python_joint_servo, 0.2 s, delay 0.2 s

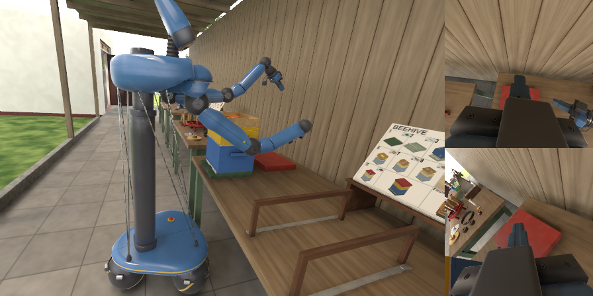R joints 15 49 70 60 -86 -34, 769 -203 966, 52 76 -40, 68 -65 -35, 0. L joints -20 89 52 -10 -93 2, 803 -11 1244, 75 -9 -66, -19 -98 -9, 0. Torso joints 479. Base. Camera -298 -1105 1227, 50 82 -29, 87 -49 9
right.servo_j([0.263, 0.861, 1.217, 1.047, -1.503, -0.586])
right.gripper.move(0.000)
left.servo_j([-0.354, 1.545, 0.909, -0.178, -1.618, 0.033])
left.gripper.move(0.000)
torso.move(0.479)
base.move(0.000, 0.000, 0.000)

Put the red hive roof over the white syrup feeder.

right.servo_j([0.256, 0.841, 1.232, 1.027, -1.491, -0.563])
left.servo_j([-0.295, 1.525, 0.924, -0.058, -1.661, -0.037])
